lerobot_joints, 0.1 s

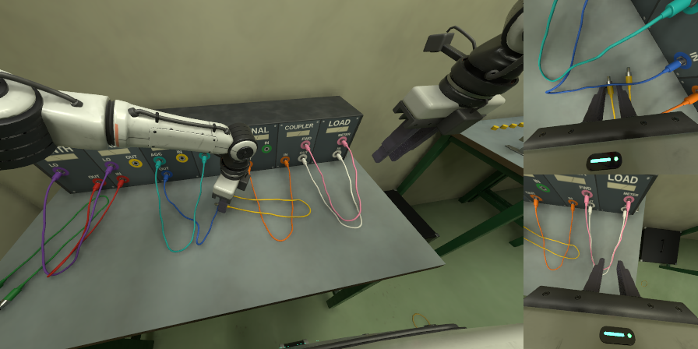R joints 106 75 -81 118 -86 98 -136, 428 -344 216, 29 0 -96, 0 -100 0, 30. L joints 103 4 -119 84 96 -78 144, 486 62 16, 11 27 -96, 93 -37 0, 27. Torso joints 362. Base. Head -8 45. Camera 151 -11 473, 70 -9 -71, -13 -99 0
{"right_j1.pos": 106.1, "right_j2.pos": 74.6, "right_j3.pos": -80.7, "right_j4.pos": 118.2, "right_j5.pos": -86.3, "right_j6.pos": 97.6, "right_j7.pos": -136.4, "right_grip.pos": 23, "left_j1.pos": 102.9, "left_j2.pos": 4.3, "left_j3.pos": -118.8, "left_j4.pos": 83.5, "left_j5.pos": 96.5, "left_j6.pos": -78.0, "left_j7.pos": 144.0, "left_grip.pos": 21, "t1.pos": 361.8, "forward.pos": 0.0, "left.pos": 0.0, "turn_left.pos": 0.0, "pan.pos": -7.7, "tilt.pos": 45.1}

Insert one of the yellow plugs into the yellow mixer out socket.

{"right_j1.pos": 106.1, "right_j2.pos": 74.6, "right_j3.pos": -80.7, "right_j4.pos": 118.2, "right_j5.pos": -86.3, "right_j6.pos": 97.6, "right_j7.pos": -136.4, "right_grip.pos": 23, "left_j1.pos": 102.9, "left_j2.pos": 4.3, "left_j3.pos": -118.8, "left_j4.pos": 83.5, "left_j5.pos": 96.5, "left_j6.pos": -78.0, "left_j7.pos": 144.0, "left_grip.pos": 0, "t1.pos": 361.8, "forward.pos": 0.0, "left.pos": 0.0, "turn_left.pos": 0.0, "pan.pos": -7.7, "tilt.pos": 45.1}
